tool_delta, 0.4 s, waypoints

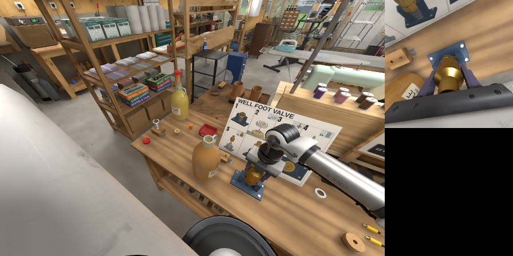R 255 499 245, 0 100 0, 73 0 -68, 57. Base. Camera 611, 0 70 72, 100 0 0

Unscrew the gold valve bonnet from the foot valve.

R501500500499500399490 B500499500
